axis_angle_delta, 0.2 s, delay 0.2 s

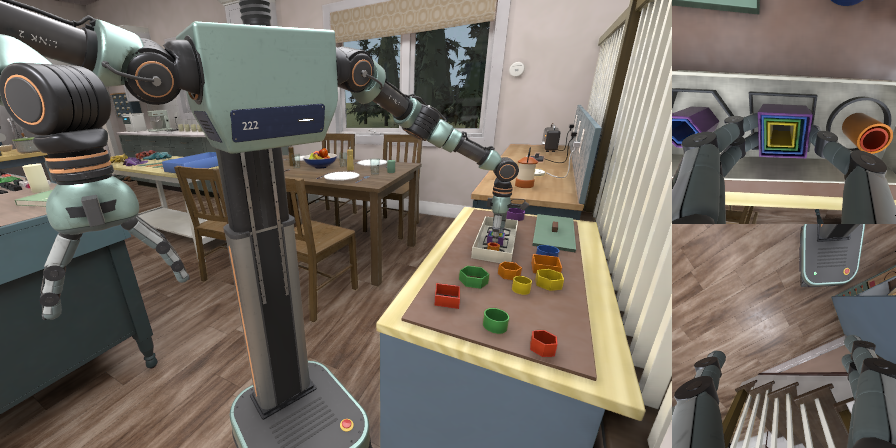R 363 -368 309, 0 0 -100, 0 100 0, 126, tips 0 -75 146, 12 74 147, -12 74 147. L 257 716 42, 0 -1 -100, 44 -90 1, 47, tips 0 32 145, 12 -32 146, -12 -32 146. Base. Camera 849 -337 534, -78 51 -36, 56 83 -5

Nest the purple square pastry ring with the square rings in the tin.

right position: 0.0 0.0 0.0; rotation: 1.00 -0.03 -0.01 0.1; index: 0.0 0.0 0.0; middle: 0.0 0.0 0.0
left position: 0.0 0.1 -0.1; gripper: 4.8; thumb: 0.0 0.2 0.0; index: 0.0 -0.1 0.0; middle: 0.0 -0.2 0.0
base: 0.0 0.0 0.0
